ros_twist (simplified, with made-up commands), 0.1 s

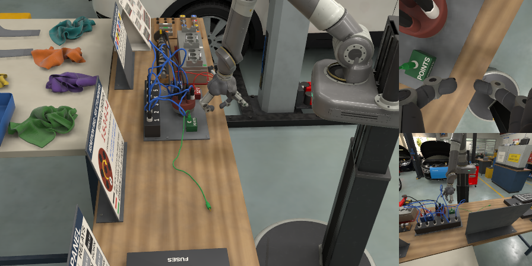R 506 -134 80, 14 -17 -97, -79 -61 0, 26, tips 0 -26 158, 30 122 159, 0 24 160, -30 123 159. Base. Camera 337 1501 1171, 11 -79 -60, -99 -17 3

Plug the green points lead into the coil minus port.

twist: {linear: {x: 0.038, y: 0.001, z: -0.027}, angular: {x: 0.16, y: 0.07, z: -0.66}}
gripper: {position: 0.026}
thumb: {thumb_x: 0.000, thumb_y: 0.000, thumb_z: 0.000}
index: {index_x: 0.000, index_y: 0.000, index_z: 0.000}
middle: {middle_x: 0.000, middle_y: 0.000, middle_z: 0.000}
ring: {ring_x: 0.000, ring_y: 0.000, ring_z: 0.000}
cmd_vel: {linear: {x: 0.000, y: 0.000}, angular: {z: 0.00}}
